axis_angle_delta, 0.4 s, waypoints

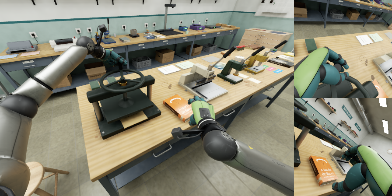R 533 -30 209, 59 14 -79, 77 17 61, 73, tips 15 3 125, 21 90 126, 4 91 125, -12 91 122, -28 93 108. L 708 372 307, 35 -71 -61, -79 -57 21, 5, tips 15 -37 125, 24 -56 125, 6 -56 125, -10 -41 65, -22 -39 60. Camera 131 30 583, 73 26 -63, 33 -94 0

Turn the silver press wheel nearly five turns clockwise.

right position: 0.0 -0.1 0.0; rotation: 1.00 0.07 -0.04 0.1; gripper: 7.3; thumb: 0.0 0.0 0.0; index: 0.0 0.0 0.0; middle: 0.0 0.0 0.0; ring: 0.0 -0.1 -0.1; little: 0.0 0.0 0.0
left position: -0.4 -11.7 0.0; rotation: -0.86 0.10 0.51 0.3; gripper: 0.5; thumb: 0.0 0.0 -0.1; index: 0.0 0.1 0.0; middle: 0.0 0.1 -0.1; ring: 0.0 0.1 0.1; little: 0.0 0.0 -0.1
